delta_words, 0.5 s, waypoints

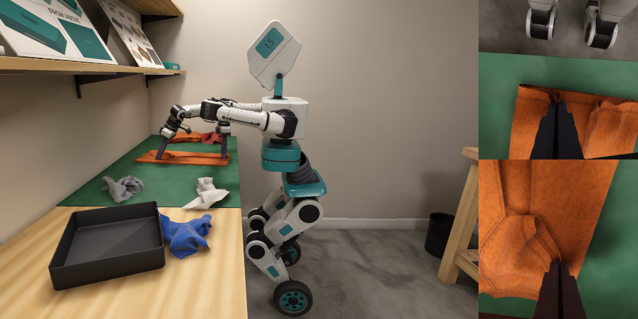R -409 414 1308, -44 90 2, -6 -1 -100, 2. L -73 421 1374, 0 100 -1, 23 -1 -97, 2. Base. Camera 443, 1 31 95, 100 -2 0

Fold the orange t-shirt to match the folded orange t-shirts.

R up 1 tipaway 0 open 12 L right 0 tipaway 0 open 12 B500500500
